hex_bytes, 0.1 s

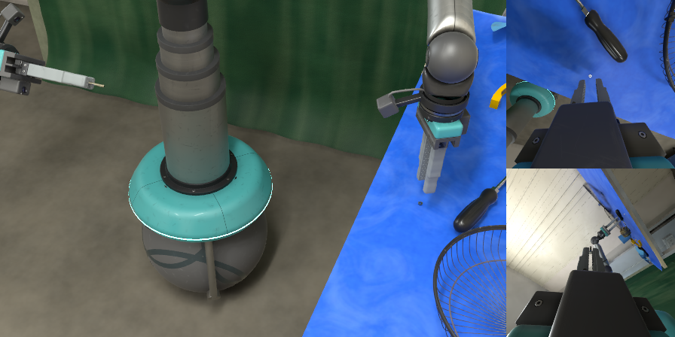R -270 613 856, 93 0 -36, 27 67 70, 6. L 260 766 789, 0 100 -1, 15 -1 -99, 20. Camera 823, -1 68 73, 100 2 0

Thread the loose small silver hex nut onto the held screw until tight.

800800800800800800FFD7FD7FE844800800800C09
